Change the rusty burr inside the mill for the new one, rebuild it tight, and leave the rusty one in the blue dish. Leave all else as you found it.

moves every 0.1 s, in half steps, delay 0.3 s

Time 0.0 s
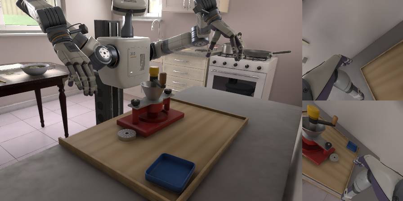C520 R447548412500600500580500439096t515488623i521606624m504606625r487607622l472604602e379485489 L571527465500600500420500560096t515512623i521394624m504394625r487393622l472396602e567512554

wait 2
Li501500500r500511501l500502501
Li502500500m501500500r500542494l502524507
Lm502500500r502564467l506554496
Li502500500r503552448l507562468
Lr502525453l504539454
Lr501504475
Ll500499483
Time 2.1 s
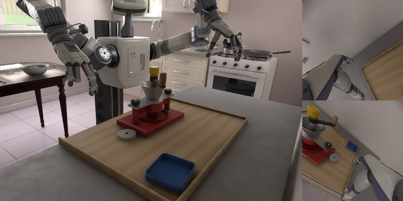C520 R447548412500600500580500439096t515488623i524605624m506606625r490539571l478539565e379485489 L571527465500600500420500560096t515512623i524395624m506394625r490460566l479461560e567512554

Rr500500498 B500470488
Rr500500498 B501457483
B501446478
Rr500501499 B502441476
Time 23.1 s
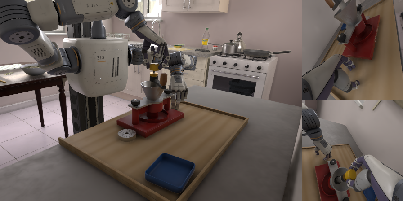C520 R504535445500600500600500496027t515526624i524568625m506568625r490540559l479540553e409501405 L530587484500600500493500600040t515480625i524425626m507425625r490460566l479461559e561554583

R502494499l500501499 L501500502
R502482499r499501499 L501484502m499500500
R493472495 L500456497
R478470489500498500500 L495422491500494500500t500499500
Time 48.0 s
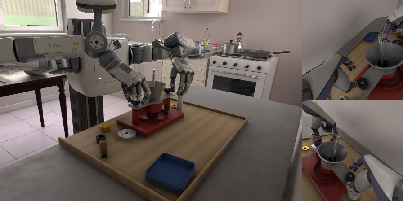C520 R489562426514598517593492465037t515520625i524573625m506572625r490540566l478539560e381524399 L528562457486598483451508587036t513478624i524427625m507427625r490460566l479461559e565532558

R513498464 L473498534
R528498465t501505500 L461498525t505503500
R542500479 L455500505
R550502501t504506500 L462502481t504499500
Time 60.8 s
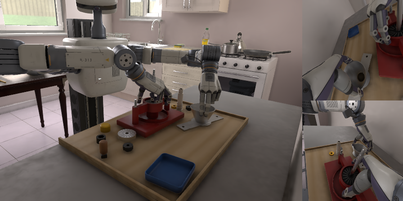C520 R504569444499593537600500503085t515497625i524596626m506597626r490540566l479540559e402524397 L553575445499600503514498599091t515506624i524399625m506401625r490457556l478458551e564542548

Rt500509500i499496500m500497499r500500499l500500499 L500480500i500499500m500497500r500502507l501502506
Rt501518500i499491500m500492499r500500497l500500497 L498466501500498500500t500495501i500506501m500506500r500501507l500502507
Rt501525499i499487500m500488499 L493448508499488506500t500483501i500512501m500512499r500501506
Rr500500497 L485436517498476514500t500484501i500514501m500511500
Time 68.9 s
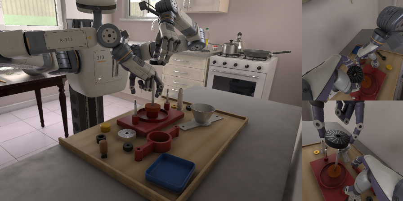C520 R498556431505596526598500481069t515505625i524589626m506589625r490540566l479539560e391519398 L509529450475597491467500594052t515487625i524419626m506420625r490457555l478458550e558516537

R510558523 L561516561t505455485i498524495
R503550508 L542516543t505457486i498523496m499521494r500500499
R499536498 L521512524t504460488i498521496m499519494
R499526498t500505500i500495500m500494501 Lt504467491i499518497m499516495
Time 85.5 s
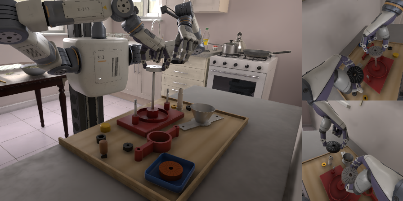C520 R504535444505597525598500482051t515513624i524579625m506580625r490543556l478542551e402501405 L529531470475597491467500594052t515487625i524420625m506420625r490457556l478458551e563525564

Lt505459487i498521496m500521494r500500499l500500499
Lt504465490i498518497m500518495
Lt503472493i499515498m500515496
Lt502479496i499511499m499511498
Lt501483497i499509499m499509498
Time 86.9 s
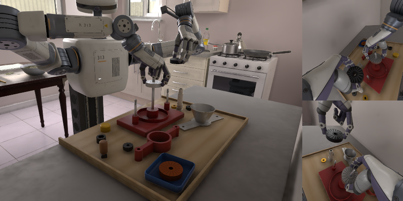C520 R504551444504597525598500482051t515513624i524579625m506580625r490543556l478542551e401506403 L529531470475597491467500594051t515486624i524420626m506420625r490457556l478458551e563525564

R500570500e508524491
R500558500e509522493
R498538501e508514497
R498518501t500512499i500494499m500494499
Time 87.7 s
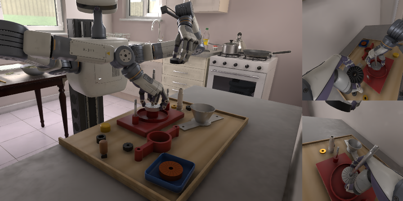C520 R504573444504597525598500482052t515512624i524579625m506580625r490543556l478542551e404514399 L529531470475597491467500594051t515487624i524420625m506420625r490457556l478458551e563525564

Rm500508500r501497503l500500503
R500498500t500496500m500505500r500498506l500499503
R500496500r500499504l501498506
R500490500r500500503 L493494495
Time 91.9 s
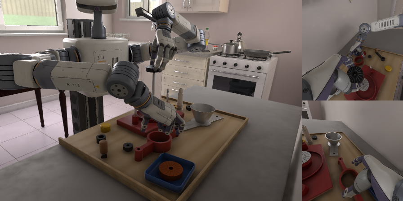C520 R510576399499593537600500502091t515494624i524599626m506599625r490540566l479539560e406533396 L505535445475596491467501594051t515487624i524420625m506420625r490457556l478458551e558518534

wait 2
R498510501 L500530500
R496520501 L500562500
R497534500 L498582501
R499538498 L500580500
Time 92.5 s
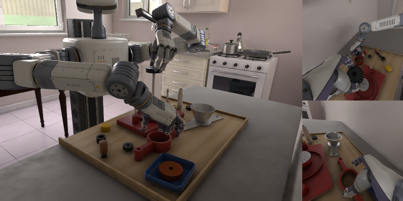C520 R510576399499593537600500502091t515494624i524599626m506599625r490540566l479539560e406533396 L505536445475596491467501594051t515487624i524420625m506420625r490457556l478458551e558518534

R500530500 L500580500
R500518500t500506500i500495500m500494500 L500580500e509538508
R500508500t500512500i500489500m500488500 L498580501e508540507
R500506500i500489500m500488500 L500574500e506534508
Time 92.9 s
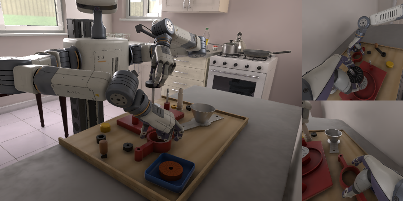C520 R509582399499593537600500502091t515494624i524599626m506599625r490540566l479539560e406536395 L505552445475596491467500594051t515487624i524420625m506421625r490457556l478458551e560526535

Ri500495500m500499500e500498500 L500554500
Rt500504501i499501500m500499500r500500499l500500499 L500530500t502480497i500509499m500509498
Rt500513501i499497501m500495500r500500497l500500497 Lt501493500i500503500m500503500
Rt501522500i499492501m500489499 Lt500501500i500499500m500499500
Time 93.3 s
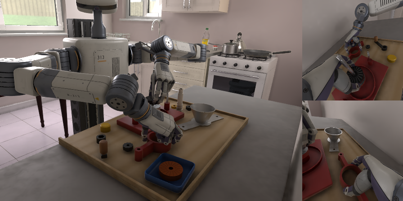C520 R509584399499593537600500502073t515502624i524590626m506590625r490540566l479539560e406537395 L505568445475596491467500594051t515487624i524420625m506421625r490457556l478458551e562534536

Ri499491501r500500497 Lt500503500i500497500m500497500
Rt501522499i499489500m500487499r500500497l501500498 Lt500504500i500495500m500495500
Rl501501498 Lt500509500i500490500m500490500r500502504l501501504
Rr500500497l501501498 Lt500507500i500494500m500493500r500501504l500501503
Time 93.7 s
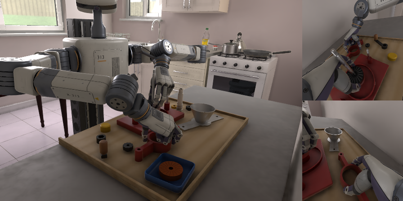C520 R509584399499593537600500502071t515504625i524590626m506591625r490540563l479539557e406536395 L505570445475596491467501594055t515489625i524419625m506419625r490457556l478458551e562535537

Rr500500497l500500498 L500498500t500504500r500502507l501502506
L500494500l500501503
Rr500501497l500500498 L500482500t500499500r500500504
L503474500500502500500t500506500i500493500m500493500r500500502l500500502
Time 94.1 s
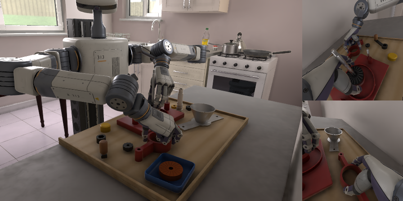C520 R509584399499593537600500502071t515504625i524589626m506590625r490540560l479540555e406536395 L505569445475596491467501594071t515496625i524411625m506411625r490458559l478460554e562535537

L520466499502510496500t500516498i500486500m500483500r500500502
R500498500i500490500r499501499l500501498 L543466499503516490500
R500486500 L573466498502522486500i500491498r500500502l501500502
R500468500 L592474501502522486500
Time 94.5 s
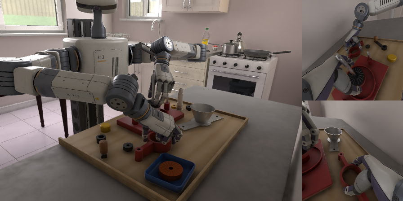C520 R509584399499593537600500502071t515504625i524589626m506590625r490541557l479540553e406536395 L505566445475596491468501595077t515499625i524407626m506407626r490459564l478461557e562534537

R499436506r500502499l500501499 L604478502500522487500
R500410513e495462504 L604484502500522487500
R497396525e497450505 L605492501502524486500r500501500
R496394534e493446508 L604500502502524486500
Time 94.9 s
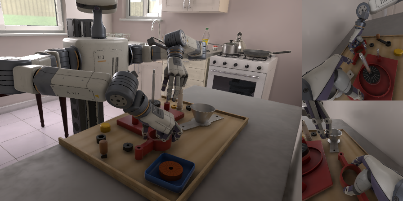C520 R509581399499593537600500502071t515504625i524589626m506590626r490541556l478541551e406536395 L520560445483598495482501598096t515512623i524398626m506394625r490459566l479461559e563532542

R495400545 L600514500502524486500
R494400553 L592526501502522486500
R494404561500502500500 L567538501502522486500
R493408565e494452512 L537542501500522487500
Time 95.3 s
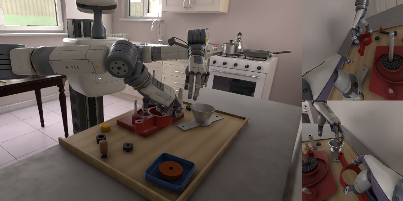C520 R509561404499593537600500502071t515504625i524589626m506590626r490543556l478542550e405527396 L541559445491600498498501600096t515512623i524399626m506394625r490460566l479461560e564533547

R492414570e496450514 L514534502
R491418576e497452515 L503520500499506496500
R491424581e500456516
R490428587e501456517
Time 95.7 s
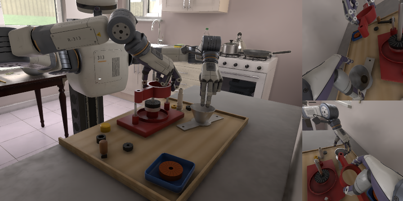C520 R507543416500593537600500501071t515504625i524589626m506590626r490543556l478542550e403518398 L553566445499600500513500599096t515512623i524399626m506394625r490460566l479461560e564538548

R490440587e501460517
R490456584e500464516
R492488567
R495518545500502500500
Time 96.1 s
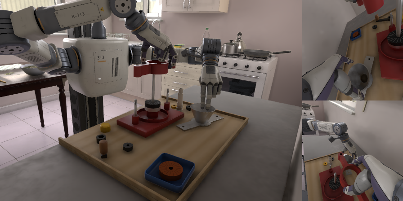C520 R505529432500593537600500501071t515504625i524589626m506590626r490543556l478542550e403509401 L553568445500600500514500599096t515512623i524399626m506394625r490460566l479461560e564539548

R499548521
R499566506
R500578500
R499582498e493530488
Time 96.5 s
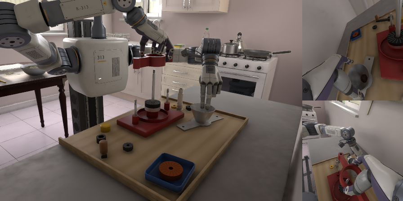C520 R504528444500593537600500500071t515504625i524589626m506590626r490543556l478542550e403504403 L553567445500600500514500599096t515512623i524399626m506394625r490460566l479461560e564539548

R500580500e494526489
R500570500e495522491
R500552500e498516494
R500534500
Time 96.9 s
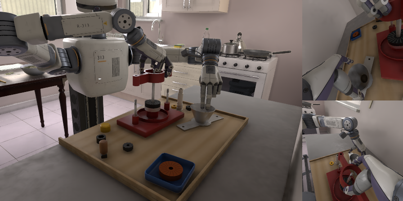C520 R504543444500593537600500500071t515504625i524589626m506590626r490543556l478542550e402510401 L553568445500600500514500599096t515512623i524399626m506394625r490460566l479461560e564539548

R500514500
hold
Rt502523499i499490500
hold
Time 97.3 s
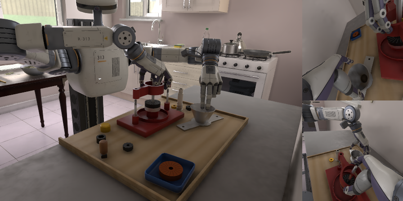C520 R504553445500593537600500500071t515504625i524589626m506590626r490543556l478542550e401513400 L553568445500600500514500599096t515512623i524399626m506394625r490460566l479461560e564539548

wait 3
R498500501
R497504500501502502500
R497506500
R497506500
R498508501
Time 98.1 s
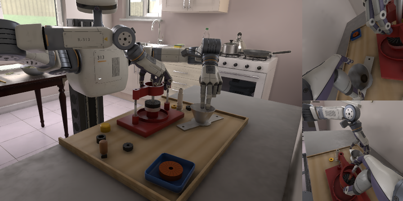C520 R504554444500593537600500500071t515504625i524589626m506590626r490543556l478542550e401514399 L553567445500600500514500599096t515512623i524399626m506394625r490460566l479461560e564539548

R500508500
hold
R500500500
hold
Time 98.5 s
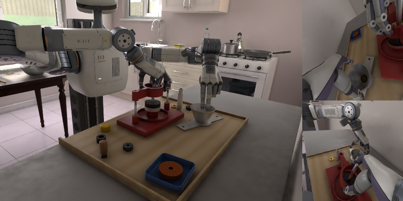C520 R504555444500593537600500499071t515504625i524589626m506590626r490543556l478542550e401514399 L553567445500600500514500599096t515512623i524398626m506394625r490460566l479461560e564539548

hold
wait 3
R500520500 L500510503
R500544500 L500520503502498499500
R500562500 L501530502
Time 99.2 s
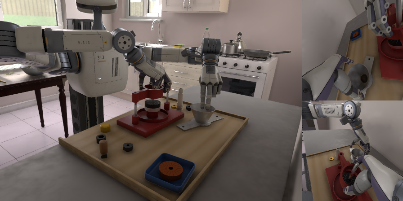C520 R504556444500593537600501499071t515504625i524589626m506590626r490543556l478542550e401515399 L553567445500600500514500599096t515512623i524398626m506394625r490460566l479461560e564539548

R500558500e501518494 L500530500
R498542501e500510497 L500524500
R498526501t502517500i499493500m500491499 L500516503t500489502i500499500m500506500
Rt501506500i500498500m500497500 L501510502i500499500m500512500
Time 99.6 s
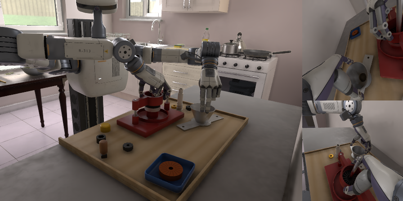C520 R504565444500593537600501499071t515504625i524589626m506590626r490543556l478542550e402518398 L553572445501600500513500599096t515512623i524398626m506394625r490460566l479461560e564540549

Rt500499500i500501500m500501500 Lm500512500
R500496500t500497500i500503500m500503500 Li500503501m500499500
Rt500495500i500505500m500505500 Lt500486502i499508502m500501500r500499498l500500498
R500496500t500492500i500508500m500509500r500498504l500498504 Lt501476502i499512503m500506501r500500497
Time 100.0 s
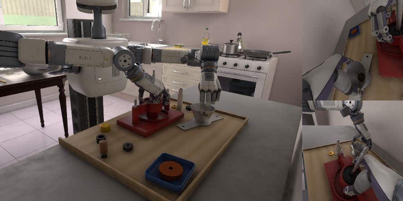C520 R504570445500593538600500499072t515503625i524590626m506591626r490543556l478542550e402520398 L553575446500600500513500599092t515505624i524396625m506401625r490460566l479461560e564542549

R500492500t500494500m500507500r500499504l500499503 L500500500t501475502i499513503m500510501l501500497
R500478500r500498507l501498506 L500488500t502475501i499515503m500512500r500500497
R500460497t500504500i500495500m500494500r500499507l501499506 L497470500i499516503r500500497l501499498
R496436488494504499500t500510500i500489500m500489500e497494502 L494438499498496501500r500500497l500500498e498466494
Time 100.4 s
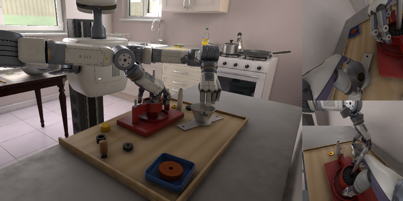C520 R504569445500593537600500499087t515496625i524597626m506598626r490542558l478541552e402519398 L553575446501600500513500599089t514503624i524397625m506400626r490460564l479461558e564542549

R489422476488506502500t500510499m500489499e482458512 L487412500498492501500r500500497l500500498
R477434449486508501500t500508499i500491499m500489499l500500501e467458513 L474394500500490500500
R471456421483508501500t500509500i500490500m500488500e455474510 L460392501500490500500t501475501i499513503m500510500r500500497l500499498
R464492403484510502500t500512500i500489500m500488500e452510500 L449396500500490500500
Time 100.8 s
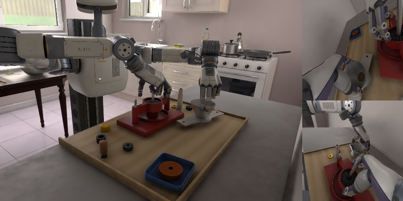C520 R504560443500594535600500498075t515501625i524591626m506592626r490541565l479539559e401518398 L553567446500600500511500599088t515503624i524398625m506401626r491460561l479460555e564539549

R464516396484510502500t500511500i500495500m500495500e453518499 L442404498500492500500
R464536396484508502500t500508500i500495500m500495500e455526498 L435406498500492500500i499515503r499499499l500499498
R465546401484508502500t500503500i500496500e458526498 L429410500500490500500
R464556406484508502500t500499500i500498500m500499500e460528498 L424416501501490502500
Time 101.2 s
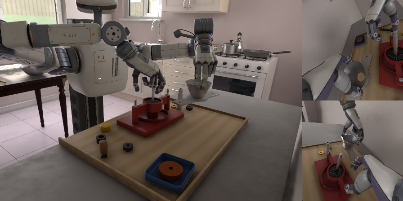C520 R498553427501597525600501492051t515513625i524579626m506578625r490541566l478539559e393513400 L545547446500600500505500600089t515503624i524398625m506401625r491460558l479459553e563529546

R466562409484508502500t501508499i499495499m500496499r500500499l501500499 L419420501501490502500t500475501r500499499
R469570415484508502500t500504499i499497499m500498499r500499500l501500500 L413424500500490500500
R473572424483510501500t501512498i499494499m500494499r500500498l500500498 L410430500500490500500
R479566448483508501500t500497501i500502501m500502501r500500501l500500501 L409442501500490500500t501475501i500514503r500498499
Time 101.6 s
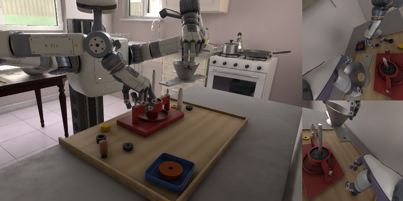C520 R491563407501599515599501486043t515517625i524576626m506576625r490541566l478539559e385518399 L531530446499600500498500600089t515503624i524398626m506401626r490459557l478459551e559517540

R488552469484508502500m500502501 L410458500500490500500
R496534488t499493501 L427488502500492500500
R499518496 L450518501500492500500e486486486
L477550500e503506500
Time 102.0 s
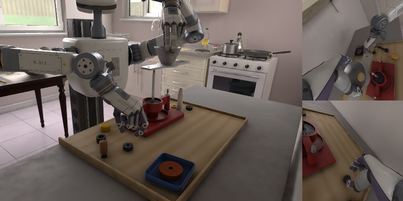C520 R486577394500600504598500480034t516524624i523572625m506573625r490540565l479539559e380524399 L513517445500600500491500600089t514503624i524398626m506401625r490458556l478459551e553506533

L493566501
R501500502 L500578500
L500584500
L500580500
